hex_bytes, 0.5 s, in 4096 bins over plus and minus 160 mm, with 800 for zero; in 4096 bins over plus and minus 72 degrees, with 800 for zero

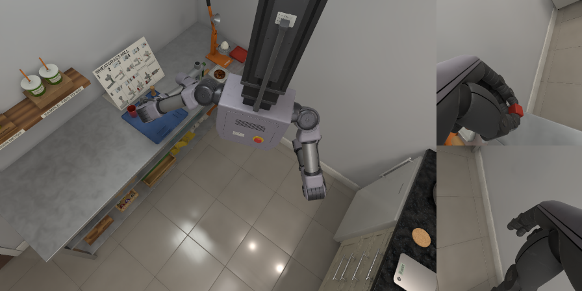R 639 1419 730, 31 92 -24, 0 25 97, 96, tips 15 -12 123, 26 105 124, 5 106 125, -16 106 122, -40 102 103. L -21 1345 1066, -3 98 20, -98 1 -18, 6, tips 15 -38 123, 22 -62 126, 5 -55 124, -12 -42 57, -28 -40 51. Base. Camera 1475, 6 88 46, 100 -7 0

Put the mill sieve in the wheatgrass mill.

80080080080080080000080080080080080080080080080080080080080080080066A5F97357477FC51EFFF800800800800800800800800800800800800800800800800800800
